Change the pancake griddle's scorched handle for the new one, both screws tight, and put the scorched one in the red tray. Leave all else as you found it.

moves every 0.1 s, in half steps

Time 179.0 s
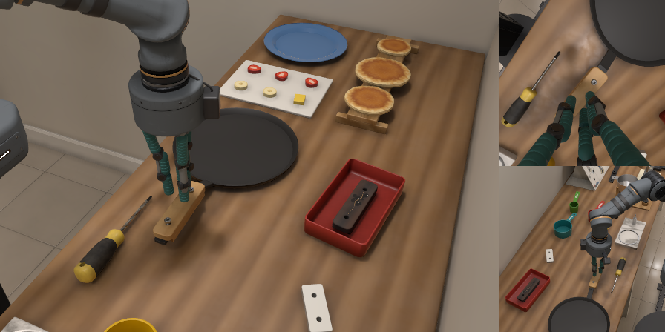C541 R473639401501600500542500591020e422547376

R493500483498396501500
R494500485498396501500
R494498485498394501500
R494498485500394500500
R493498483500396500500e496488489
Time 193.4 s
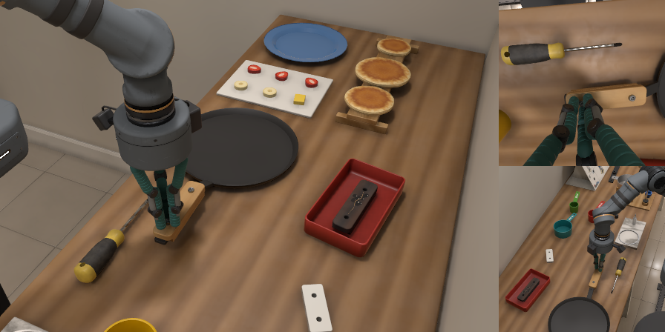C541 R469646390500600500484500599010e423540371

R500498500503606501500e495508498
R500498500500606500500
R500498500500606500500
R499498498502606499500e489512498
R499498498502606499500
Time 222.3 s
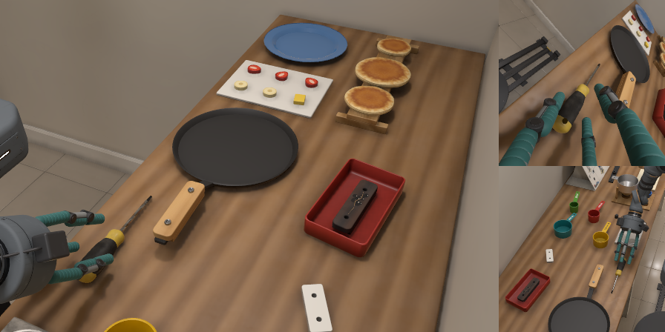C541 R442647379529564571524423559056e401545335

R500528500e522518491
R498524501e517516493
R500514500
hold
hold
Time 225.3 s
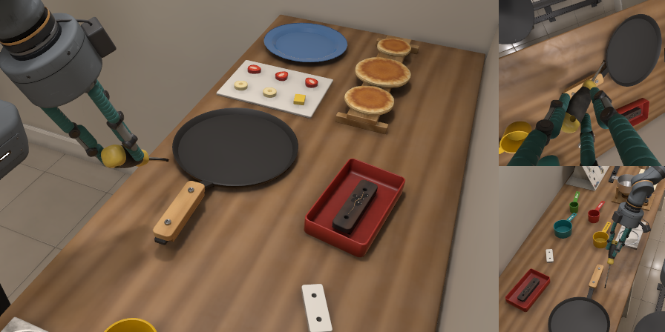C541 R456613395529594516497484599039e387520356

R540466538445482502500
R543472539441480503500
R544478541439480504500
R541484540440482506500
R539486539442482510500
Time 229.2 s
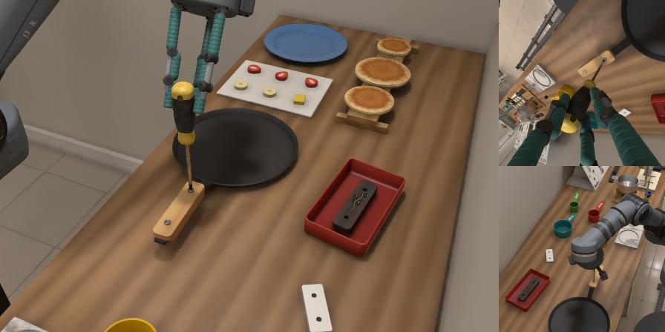C541 R478607413481581444528559575039e449542415

R503504497500538500500
R503504497500534500500
R499504498500524500500
hold
R497504499
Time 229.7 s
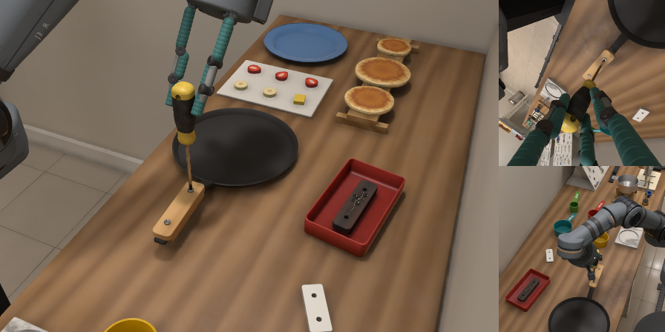C541 R479607413470580449544559568039e454544415

hold
hold
hold
hold
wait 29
R497504499501492502500
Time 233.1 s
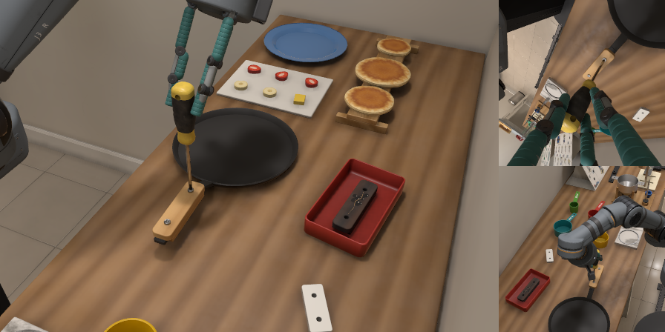C541 R479607413470580449544559568039e454544415

R496500500501480502500
R496486500501482502500
R494470496501486502500
R488472479500476500500
R477484462499460498500
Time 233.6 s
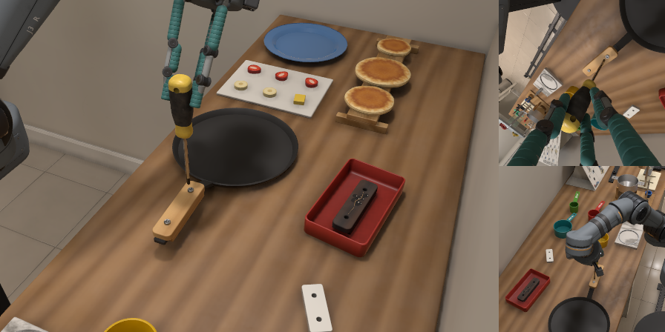C541 R477603411479581445531559575039e448539413

R469490448500450500500
R468494444501446502500
R469498448501450502500
R472500455500456500500
R481504469501466502500
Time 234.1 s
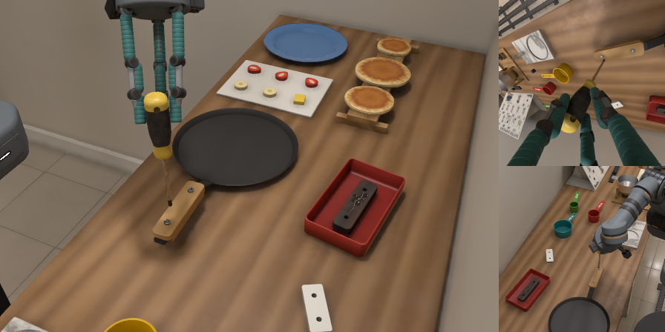C541 R470601397508580441493559580039e427529396

R490508485501478502500
R498506494499490503500
R500502500
R501500502500500500500
hold
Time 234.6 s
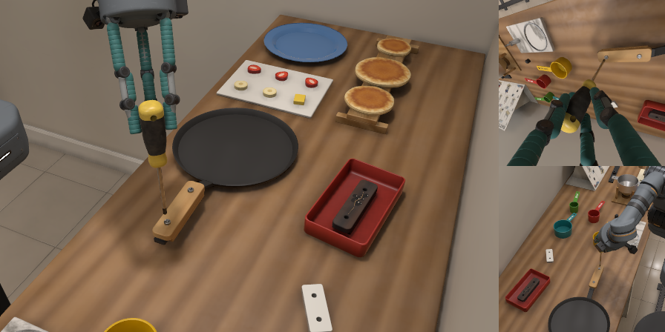C541 R468603395513580442484559579039e423527392

hold
hold
hold
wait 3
R499510498
R499522498
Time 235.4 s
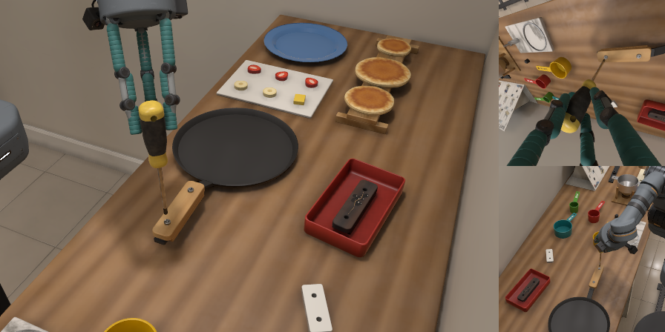C541 R468603395513580442485559579039e423528392

R499520498
R502512499499500498500
R500506500
R500506500500502500500
R503504501500514500500
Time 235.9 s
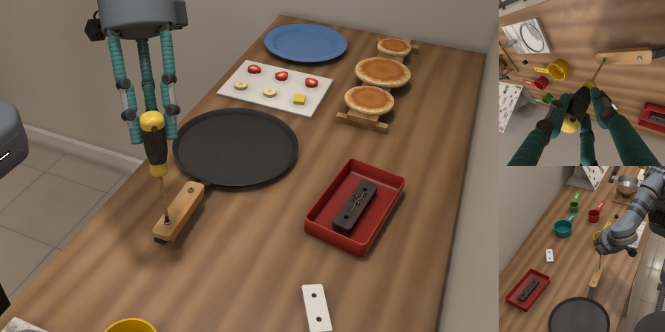C541 R468607395514580442485560579039e424528393

R504504500500528500500
R506504500501534502500
R504504500501534502500
R504504499500534500500
R504504499502536499500
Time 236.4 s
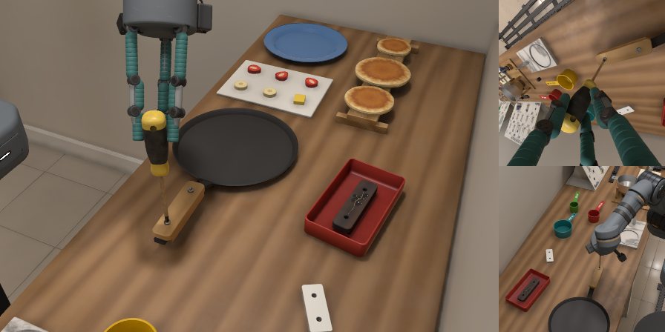C541 R470607395496580440508560579039e433532398

R503504497502538499500e537524503
R503504497500538500500
R503504497500536500500
R501504497500536500500
R501504497500538500500
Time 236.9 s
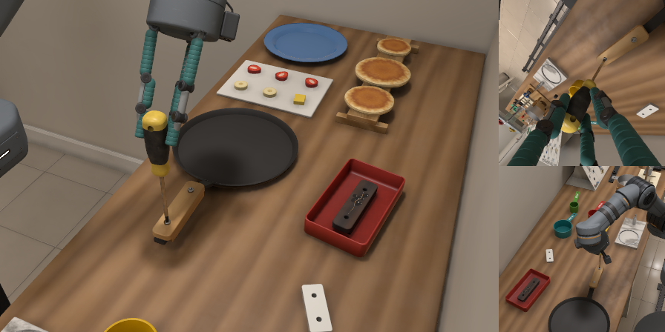C541 R471607394479580444530560574039e442537399

R503504497500540500500
R502504495500540500500
R502504495500538500500
R500502496500538500500
R500504496500538500500
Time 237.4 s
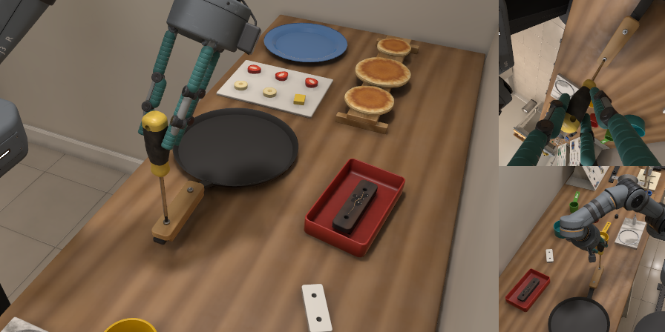C541 R472607394461580454554560560039e450539397

R501504497500526500500
hold
hold
hold
hold
hold
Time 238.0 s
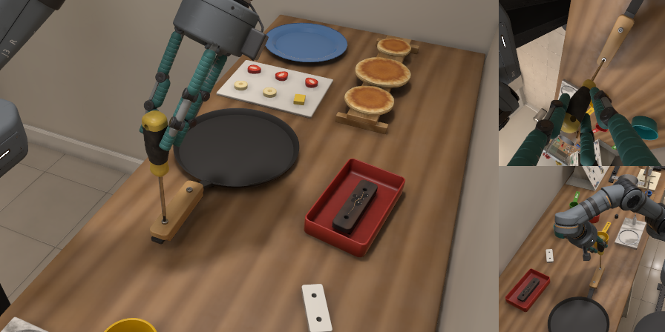C541 R472607394457580458559560555039e452540397

hold
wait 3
R499504498497494499500
R497500499497484499500
R497482499499484498500
R499462498502492499500
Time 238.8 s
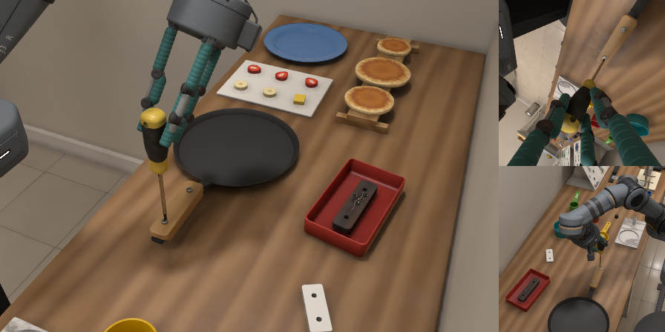C541 R472604394462581454554559560039e450539397

R490460495513498495500
R479474489525496488500
R469494482538494481500
R464512480547494477500
R464522484551494476500
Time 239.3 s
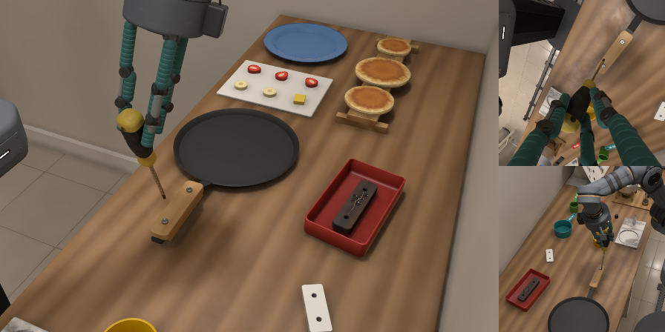C541 R465602390477595480557530576039e433529380

R464524486550492474500
R463528488549492472500
R463534487549492472500
R464542484549492472500
R466548483547492471500
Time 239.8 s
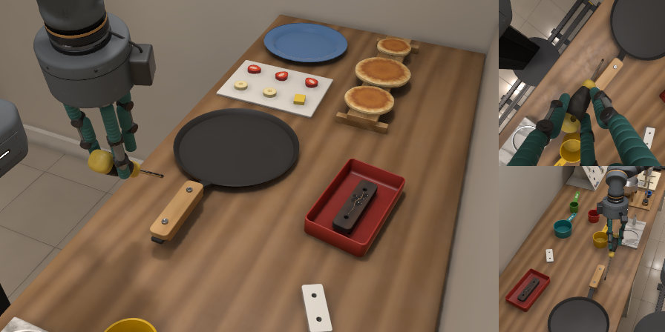C541 R455612386501597523552480583039e402523358

R466556483546492469500
R465562481543492468500e440512467
R466564479540494470500
R466564479538494470500
R472570479534496472500
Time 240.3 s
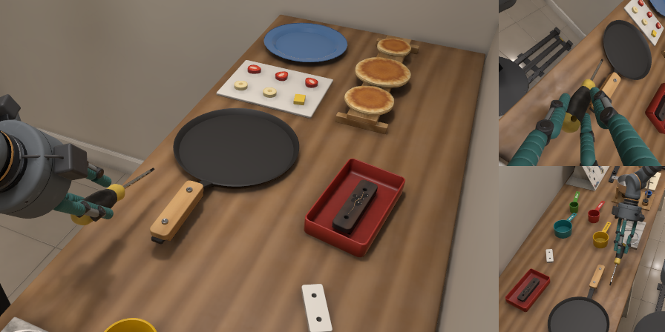C541 R446629382523577559535437569039e390526348

R475578480532496472500
R480580486522498481500e547572443
R490578491511500489500e555562453
R497570497e552552469
R500556500500500500500
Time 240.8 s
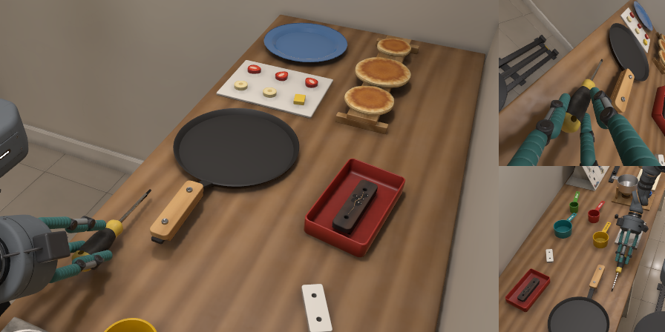C541 R442649379530564570525423559038e402544334

R500536500
R498522501
R499512498
hold
R500502500
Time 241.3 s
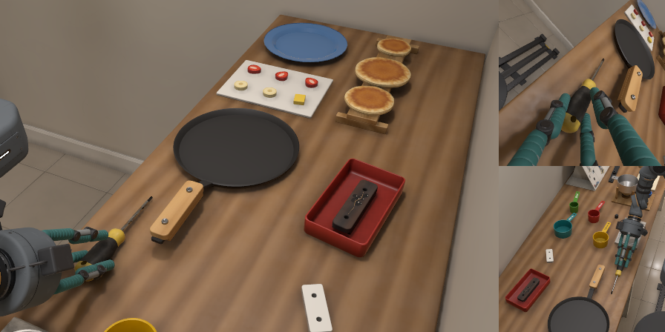C541 R442653379530564571525423559038e405549333

hold
hold
hold
R500502500498500501512
hold
hold
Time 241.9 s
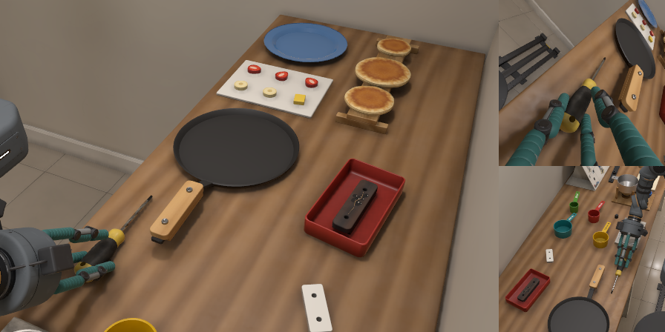C541 R442654379530565570525424559045e405549333

hold
R500492500
R500476500
R500460500
R500450500
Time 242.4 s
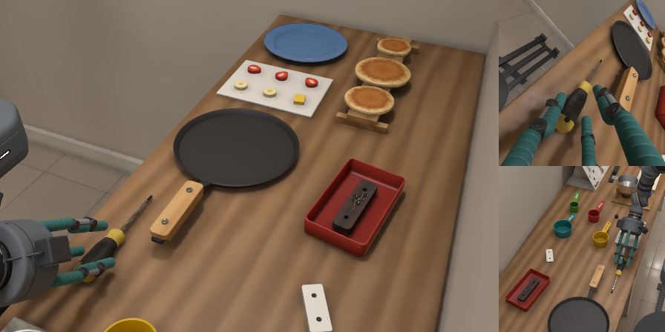C541 R442649379531565570525424560051e403544334

R500450500
R500460500
R499474503
R501488502
hold
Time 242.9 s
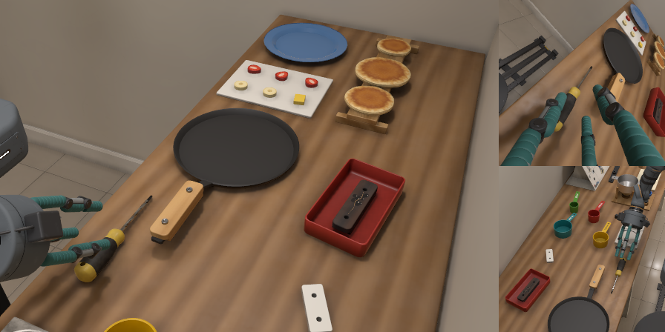C541 R442640380531565570525424560050e398537337

hold
hold
R497482493500500500540
R493460483500500500540
R488444475500500500540
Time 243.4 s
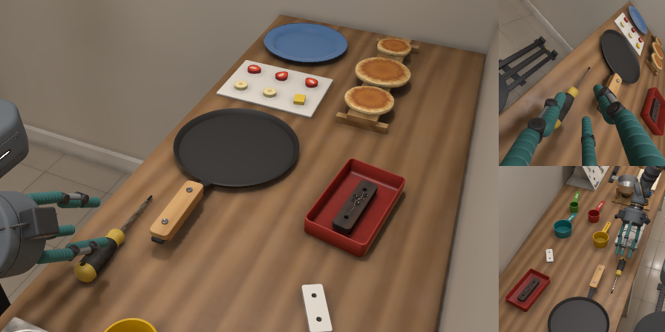C541 R442636378531565570525424560056e395534337

R487438473502500499540
R489446478502500499537
R494462485
R497480493501498502500
hold
